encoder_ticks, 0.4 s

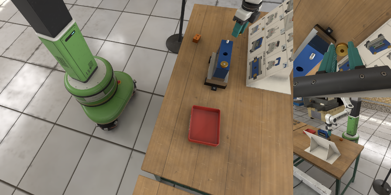R joints -61 72 90 65 -74 -83 23, 853 238 979, 0 1 -100, 47 88 1, 28. Torso joints 568. Base. Camera 796 -507 1561, -27 40 -87, 90 43 -8
1349,2872,3076,2791,1210,1109,2309,28,568,0,0,2048

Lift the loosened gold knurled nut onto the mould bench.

1384,2839,3124,2666,1196,1204,2914,0,568,0,0,2048
